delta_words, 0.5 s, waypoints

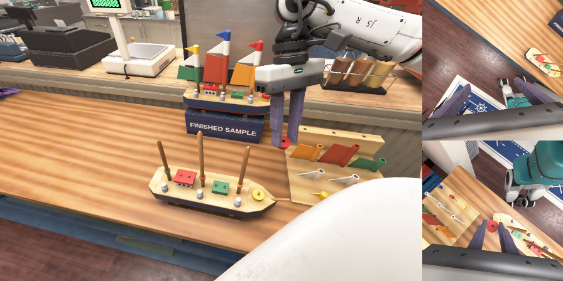R 173 281 296, 12 95 -30, -94 2 -34, 33. L -422 30 81, 0 100 0, 84 0 53, 128. Base. Head -32 44. Camera 546, 0 69 72, 100 0 0

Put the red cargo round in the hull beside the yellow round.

R left 30 down 66 near 36 tipnear 10 cw 20 tipright 1 close 10 L right 0 B500500500 E501500
